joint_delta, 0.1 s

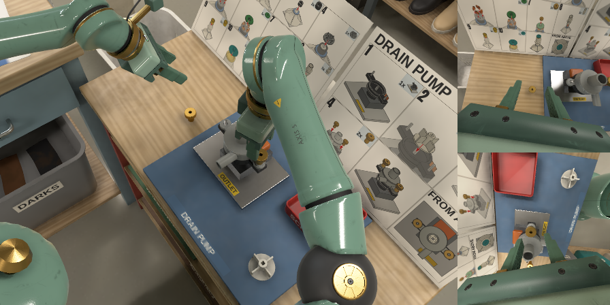R joints 113 1 -78 58 -137 130 96, 602 6 184, 0 1 -100, -100 -9 0, 42. L joints 110 57 -82 104 -121 79 2, 637 246 180, 53 -26 -81, -43 -90 1, 49. Torso joints 181. Base. Camera 255 -184 831, 40 30 -87, 62 -78 2

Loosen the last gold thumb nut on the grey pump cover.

R490501500501498491504497 L500500500499500500500500 B500500500
